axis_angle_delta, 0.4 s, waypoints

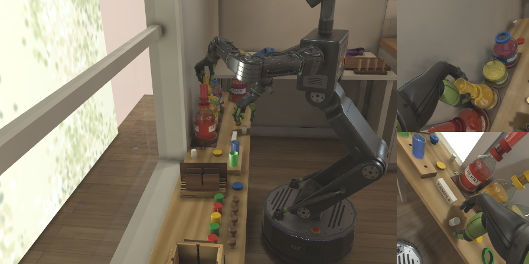R 318 209 72, -1 1 -100, 71 71 0, 53, tips 15 13 124, 24 81 125, 6 81 126, -10 41 66, -21 40 59. L 505 252 263, 0 -4 -100, -97 25 0, 27, tips 15 -23 124, 24 -65 125, 6 -65 124, -10 -43 56, -22 -41 51. Base. Camera -291 1777 825, 44 -79 -44, -88 -47 -4

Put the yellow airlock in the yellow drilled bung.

right position: 0.2 0.1 -1.0; rotation: -0.18 0.92 0.34 0.1; gripper: 4.6; thumb: 0.0 0.5 0.0; index: 0.0 -0.5 0.0; middle: 0.0 -0.5 0.0; ring: 0.0 0.0 0.0; little: 0.0 0.0 0.0
left position: -0.2 0.2 -0.7; rotation: 0.22 0.97 0.05 1.1; gripper: 1.2; thumb: 0.2 -1.8 -0.4; index: -0.2 0.9 -0.2; middle: -0.1 0.8 -0.2; ring: 0.0 0.0 0.0; little: 0.0 0.0 0.0
base: 0.0 0.0 0.0
